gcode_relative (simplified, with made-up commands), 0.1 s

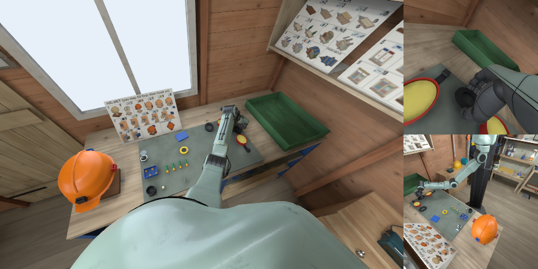R 464 -635 34, 0 0 -100, -14 -99 0, 48, tips 20 23 148, 31 89 150, 8 89 150, -13 49 72. Base. Head -36 52. Camera 91 -45 780, 50 -36 -78, -59 -81 0

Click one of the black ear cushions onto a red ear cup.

G91 G1 X0.0 Y0.0 Z0.0 A0.0 B0.0 C0.0 S34.1
M100 (thumb) 0.0 -6.0 1.0
M100 (index) 0.3 3.2 0.5
M100 (middle) 0.3 3.1 0.5
M100 (ring) 0.0 0.5 -1.9
